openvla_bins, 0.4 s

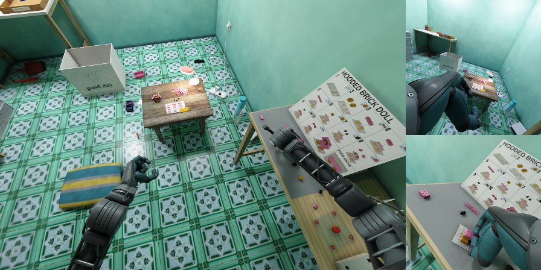R 386 45 832, 0 47 88, 85 -46 25, 0, tips 17 37 102, 20 55 101, 6 44 66, -10 42 58. L -186 118 618, 59 -6 81, 62 68 -40, 13, tips 18 -27 107, 17 -67 107, 6 -44 74, -10 -40 66. Base. Head -13 60. Camera 1516, 0 -50 -87

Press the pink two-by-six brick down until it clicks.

130 120 121 128 128 128 1 128 128 128 128 128 128 128 129 127 128 128 128 128 128 128 128 128 128 34 128 128 128 128 128 128 128 128 128 128 128 128 128 128 128 128 128
